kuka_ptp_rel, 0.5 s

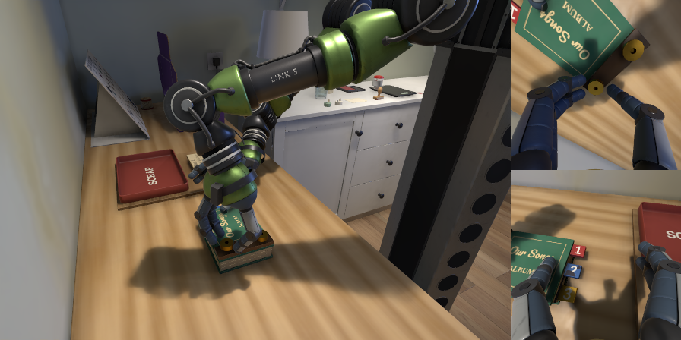R joints -20 8 48 82 -43 -1, 545 40 52, 76 34 -56, 46 -88 9, 120, tips 0 -69 146, 12 68 147, -12 68 147. L joints -3 20 52 -21 -101 -35, 521 227 65, 7 -5 -100, -76 64 -8, 30, tips 0 24 145, 12 -23 146, -12 -22 146. Torso joints 831. Base. Camera 543 636 423, -15 -87 -47, -99 16 2

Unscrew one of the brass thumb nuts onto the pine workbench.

R: PTP_REL {A1 0.02, A2 0.07, A3 -0.12, A4 0.04, A5 -0.02, A6 -0.06}
R: GRIP(116.4)
L: PTP_REL {A1 -1.38, A2 -8.85, A3 12.32, A4 -10.54, A5 27.41, A6 -48.64}
